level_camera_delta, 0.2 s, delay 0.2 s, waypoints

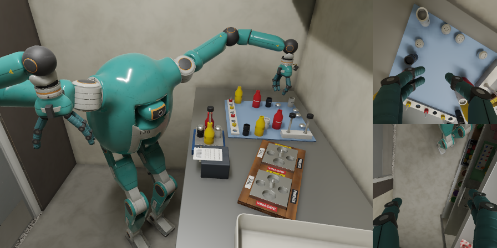R -350 422 588, 0 100 -1, 98 0 21, 126, tips 0 -75 146, 12 74 147, -12 74 147. L 512 557 1252, 0 100 1, 34 1 -94, 39, tips 0 29 145, 12 -27 147, -12 -27 147. Base. Camera 707, 0 53 85, 100 0 0

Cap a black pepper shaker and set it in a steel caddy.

R500500500 L531550566501497500500t500500500i500500500m500500499 B500500500
